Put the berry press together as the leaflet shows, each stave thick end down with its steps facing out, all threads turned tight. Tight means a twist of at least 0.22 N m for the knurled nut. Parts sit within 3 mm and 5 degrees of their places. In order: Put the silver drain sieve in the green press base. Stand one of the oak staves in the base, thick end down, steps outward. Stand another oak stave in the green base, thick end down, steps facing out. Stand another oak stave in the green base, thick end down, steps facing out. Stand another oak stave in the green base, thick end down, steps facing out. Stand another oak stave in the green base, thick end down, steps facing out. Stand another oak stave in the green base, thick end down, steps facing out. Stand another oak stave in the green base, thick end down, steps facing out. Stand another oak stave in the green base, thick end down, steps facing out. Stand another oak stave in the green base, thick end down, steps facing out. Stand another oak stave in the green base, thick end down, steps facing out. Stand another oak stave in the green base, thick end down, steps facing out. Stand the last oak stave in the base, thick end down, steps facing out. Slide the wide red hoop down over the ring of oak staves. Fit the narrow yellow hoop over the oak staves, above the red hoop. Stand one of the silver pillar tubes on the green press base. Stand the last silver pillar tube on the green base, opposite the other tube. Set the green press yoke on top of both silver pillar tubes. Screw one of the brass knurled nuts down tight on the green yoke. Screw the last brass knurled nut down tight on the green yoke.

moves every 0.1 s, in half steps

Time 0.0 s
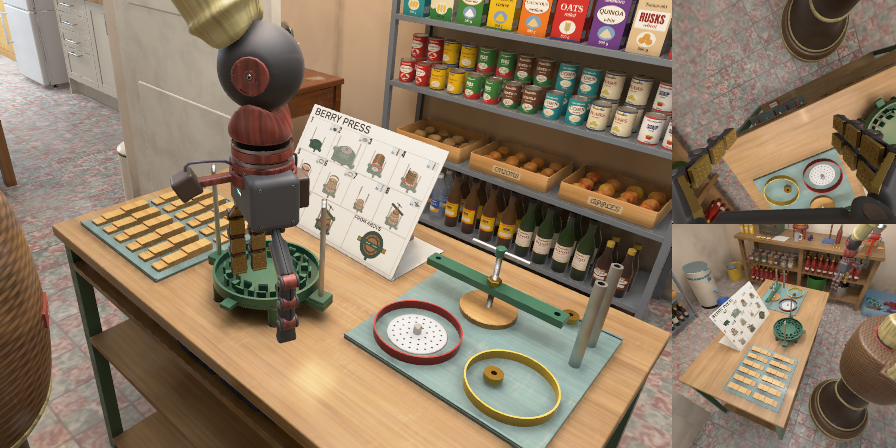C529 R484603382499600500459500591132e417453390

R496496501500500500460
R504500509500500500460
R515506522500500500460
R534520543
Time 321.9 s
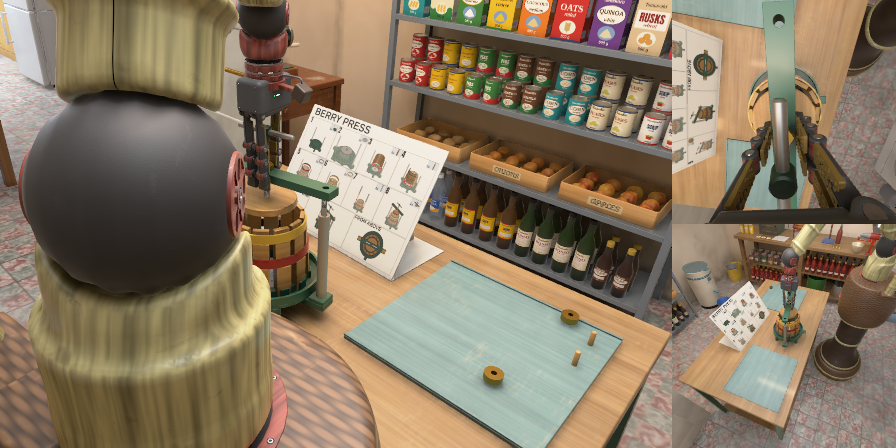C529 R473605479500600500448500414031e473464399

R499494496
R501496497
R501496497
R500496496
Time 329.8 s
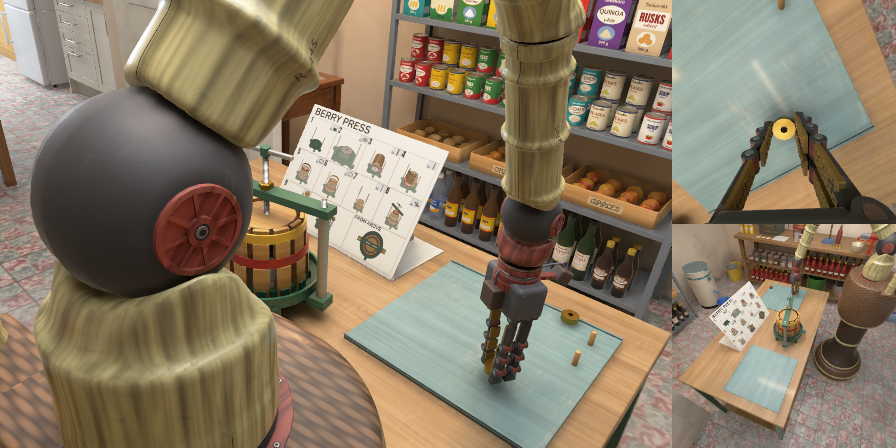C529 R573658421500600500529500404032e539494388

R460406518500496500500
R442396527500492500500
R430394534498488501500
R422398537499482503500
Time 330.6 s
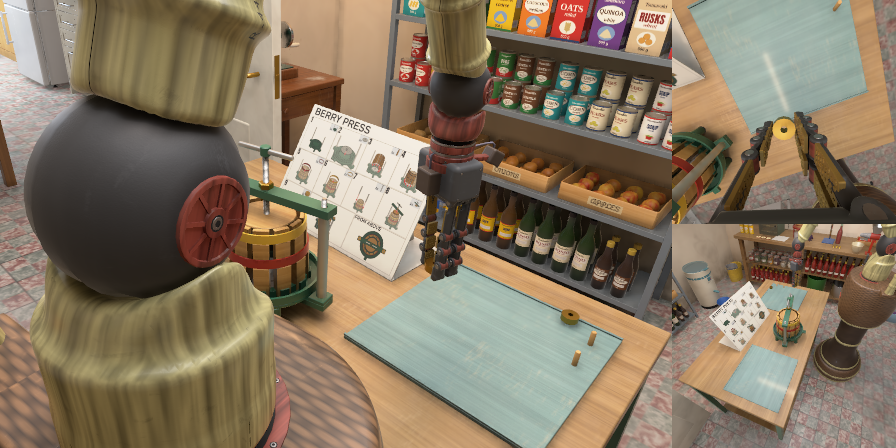C529 R544617436501600500550499414032e510462383

R406416545501472502500
R404420546499472503500
R403426549500470504500
R399430550501470504500
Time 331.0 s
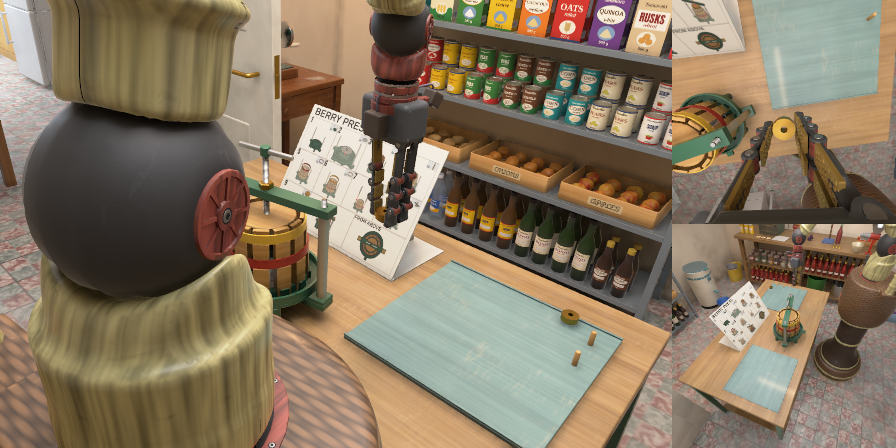C529 R523600446501600500568499426032e495453379

R398434551501472502500
R396436554501470502500
R395444554499470503500
R393448557499470503500
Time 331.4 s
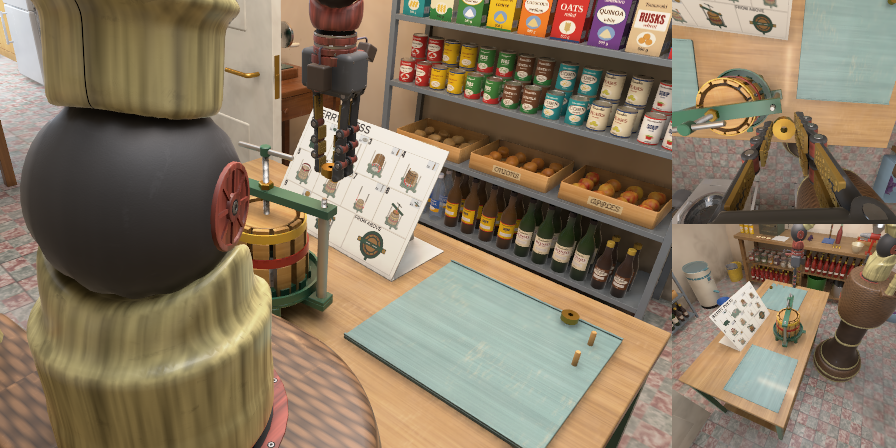C529 R500587458501600500582499443032e484449379

R390454558501470502500
R389458561501472502500
R389468561501472502500
R389478563501472504500
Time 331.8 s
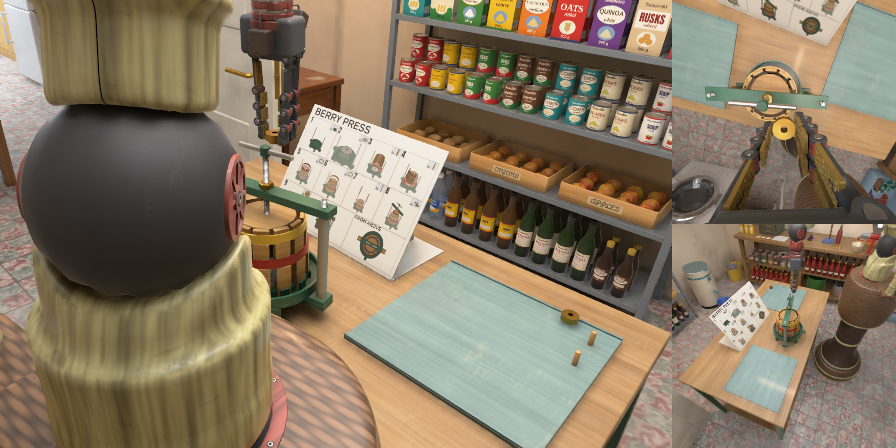C529 R476579471501600499592499462032e474450384

R390492565501474504500
R394504565501476502500
R408528560501480502500
R425546551503482501500
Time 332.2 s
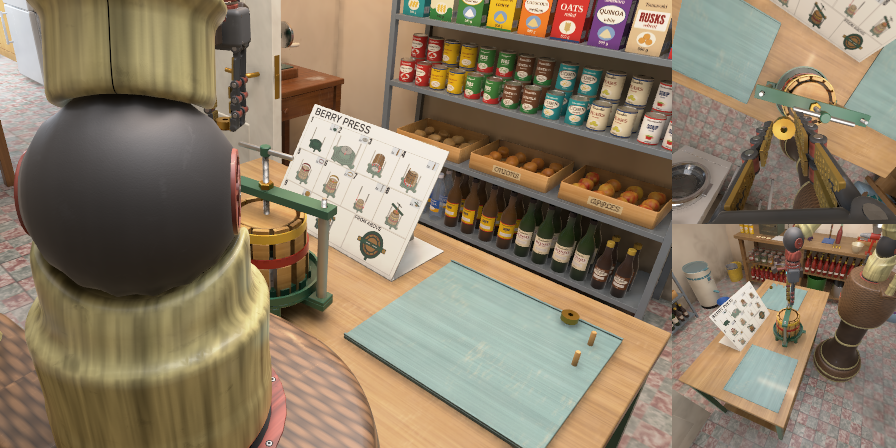C529 R453581486501600499598499478032e464458395

R449562535503486503500
R469568521503492503500
R488558507503496501500
R497536503
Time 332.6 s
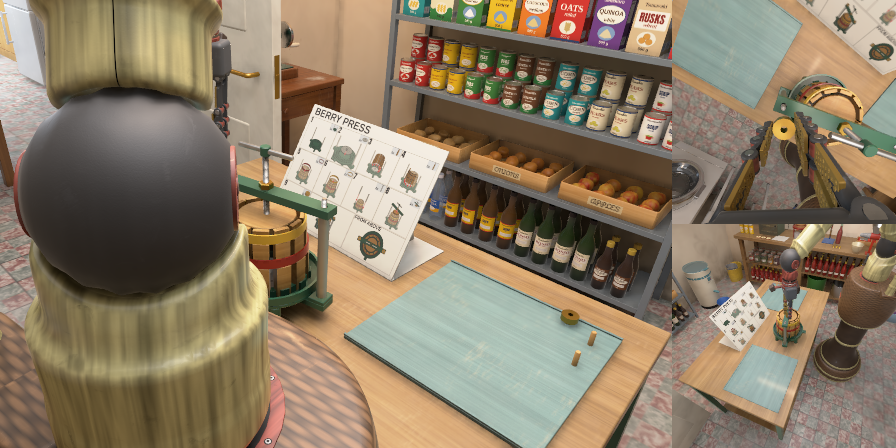C529 R445595491500600499599500486032e460467403

R499518498
R499508496
hold
hold
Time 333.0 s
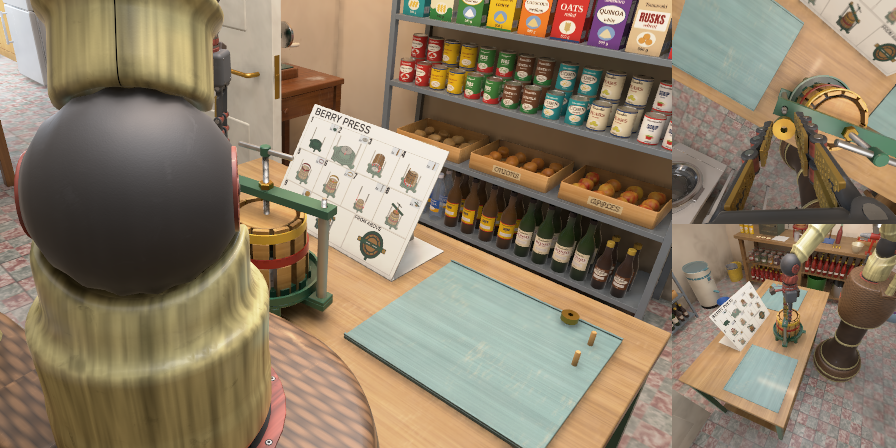C529 R445598492500600500599500486032e459469404

hold
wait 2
R502496495
hold
hold
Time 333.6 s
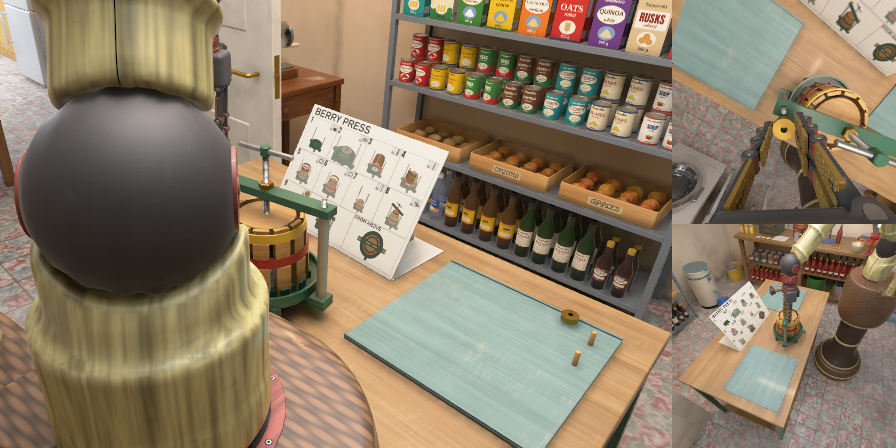C529 R445598491500600500599500486032e460469404

hold
R502498499
R503500503
R502500506
R502500506
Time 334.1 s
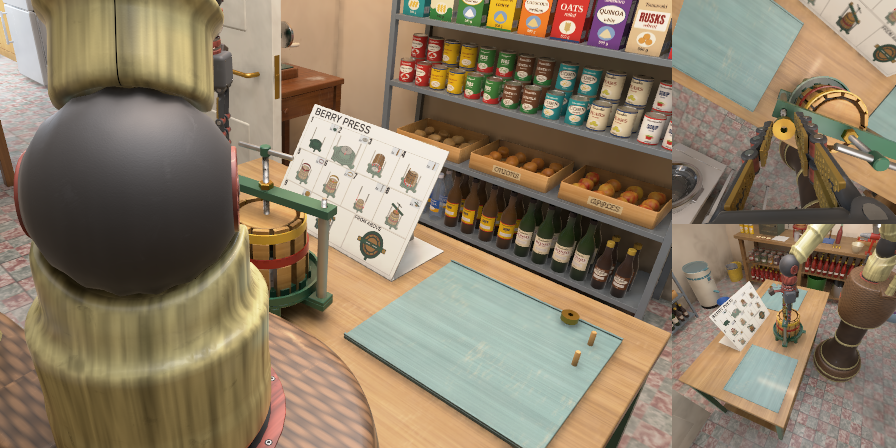C529 R446599493500600500599500486032e460470406

R502500506
R502500506
R502500506
R502502506
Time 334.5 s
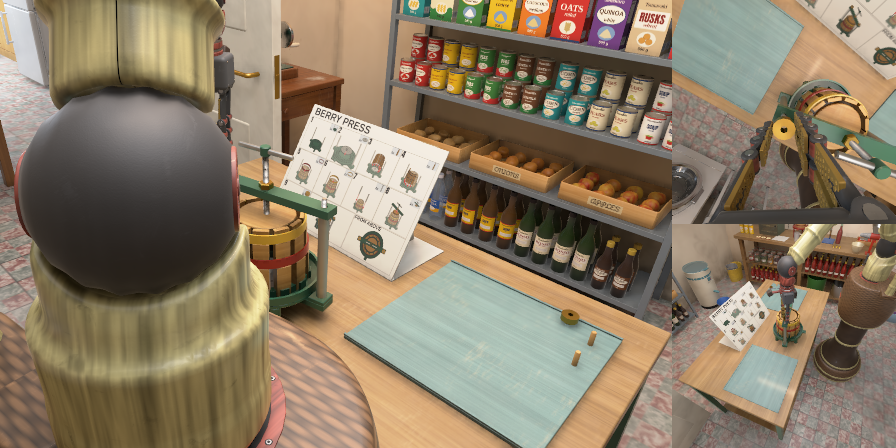C529 R446600495500600500599500486032e460471407

R502502506
R501502502
R501502497
R500504496
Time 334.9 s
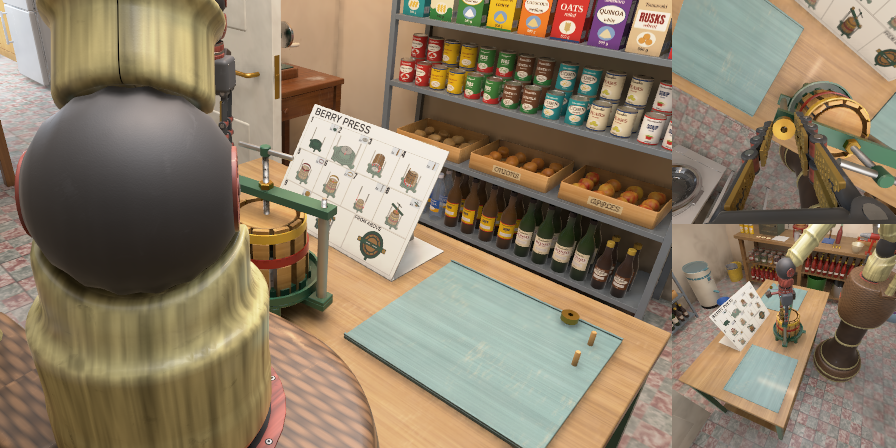C529 R446602496500600500599500486032e460473408

R500504496
R500506496
R501504497
R501504497
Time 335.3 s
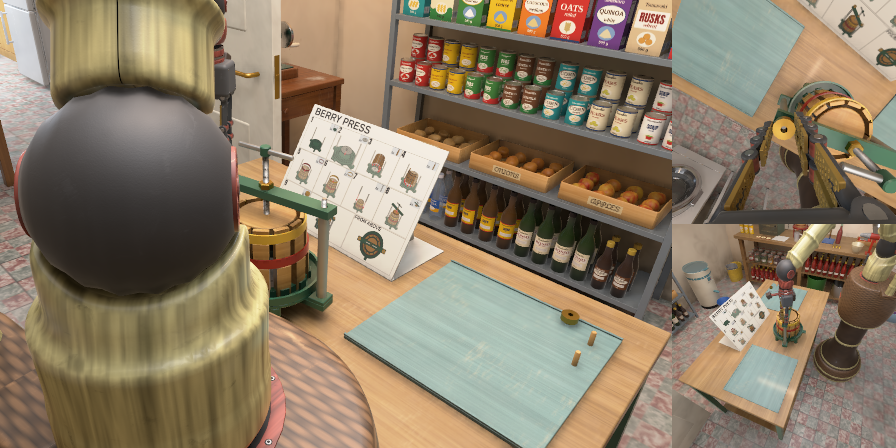C529 R446604496500600500599500486032e460474409

R500504496
R500504496
R500508496
R500512496
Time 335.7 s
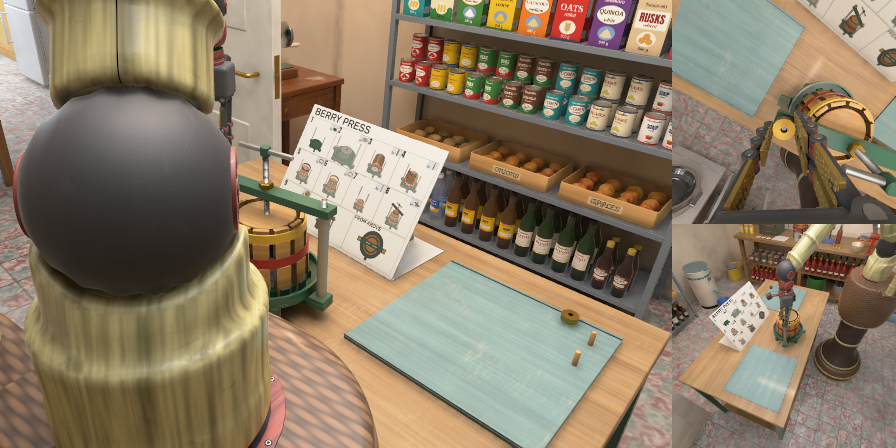C529 R446604496500600500599500486032e460474409

R501496497
hold
hold
hold
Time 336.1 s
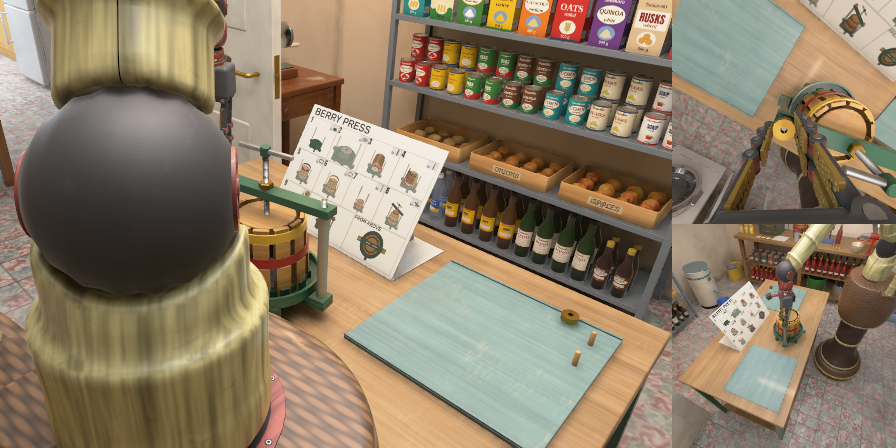C529 R446605496500600500599500486031e460474409

hold
hold
R502494495500548500500
R502494495500598500500
R502494495500614500500
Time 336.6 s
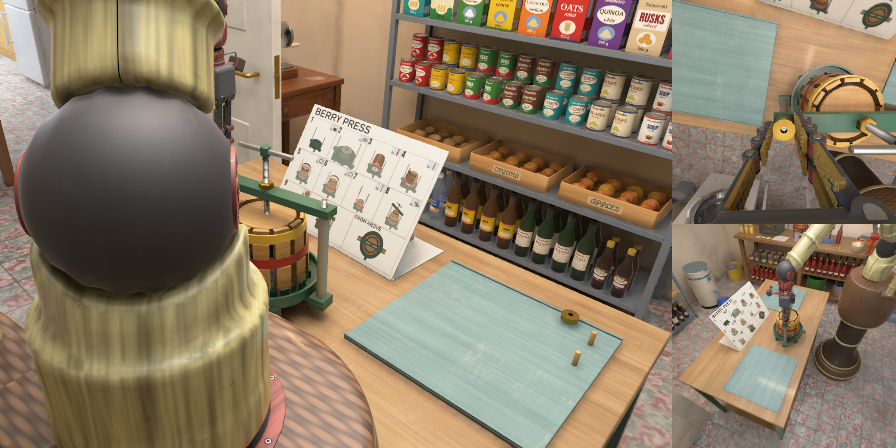C529 R446605496500600500582500442031e460474409

R500494496500616500500
R500494496500616500500
R500494496500616500500
R500494496500616500500
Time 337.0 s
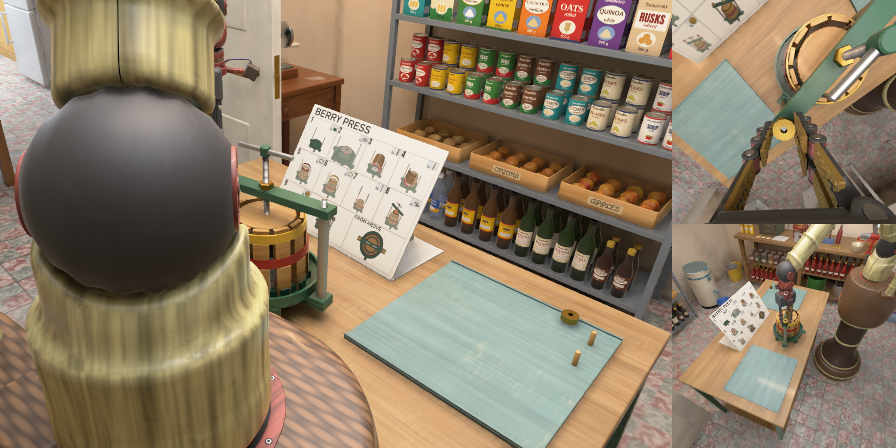C529 R446605496500600500507500400031e460474409

R500494496500616500500
R500494496500616500500
R501494497501616502500
R501494497501616502500
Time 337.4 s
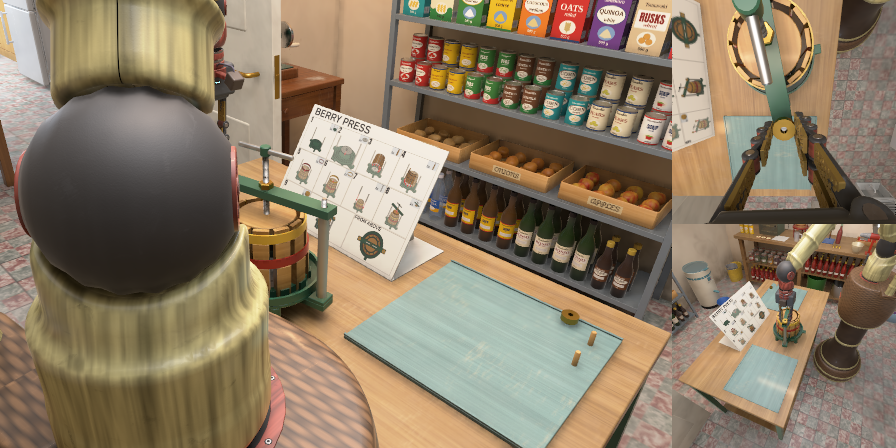C529 R446605496500600500428500431031e460474409

R501494497500616500500
R501494497500616500500
R501494497501616502500
R501494497501616502500
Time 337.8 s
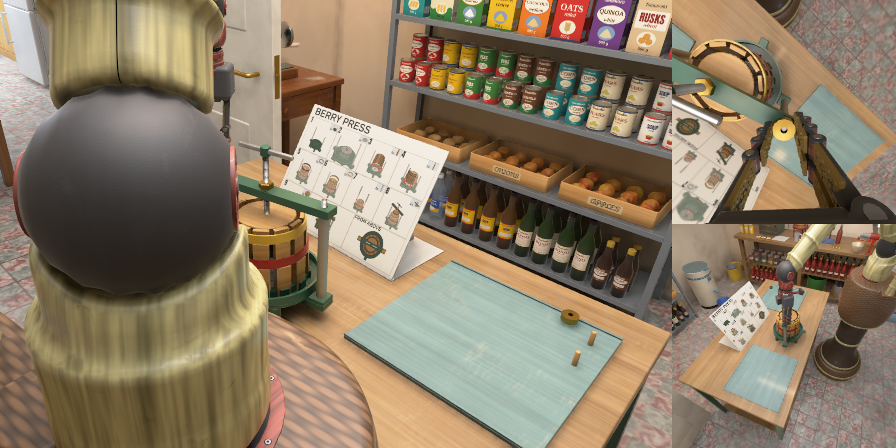C529 R446605496500600500401500512031e460474409

R501494497500616500500
R501494497500616500500
R501494497503616501500
R503494497502616499500
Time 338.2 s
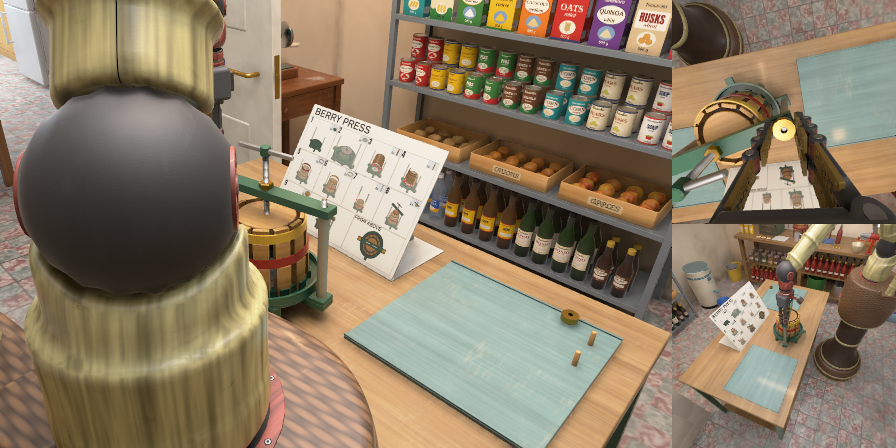C529 R446605496500600500446501584031e460474409

R503496497500616500500
R503496497500618500500
R503496497502618499500
R503496497502616499500
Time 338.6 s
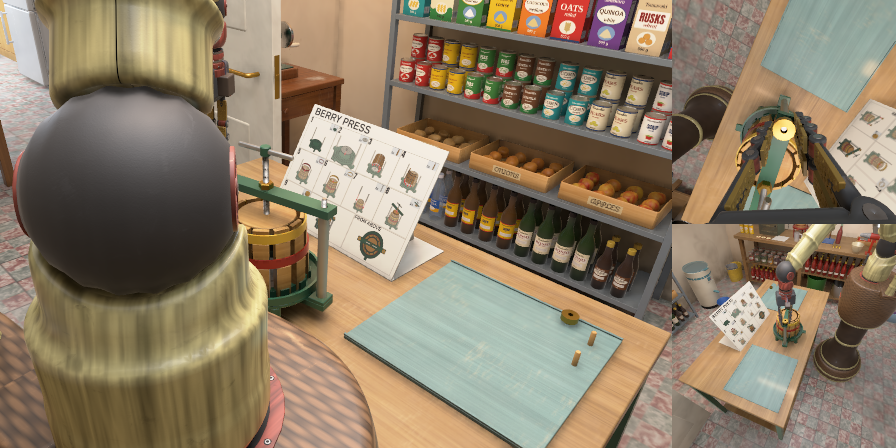C529 R446605496500600500532500595031e460475409

R503496497500616500510
R503496497500616500500
R502496495500608500500
R502496495500566500500
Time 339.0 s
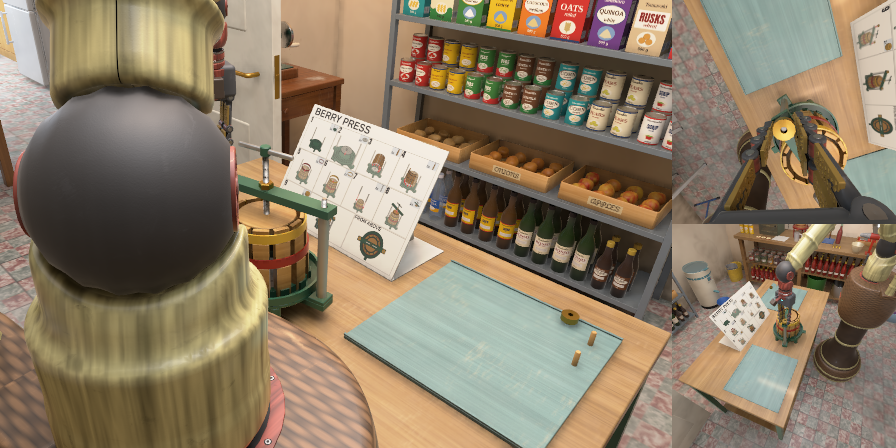C529 R446605496500600500591501542031e460475409

R502496495500516500500
R502496495502458499500
R500496496502412499500
R499496496499394498500
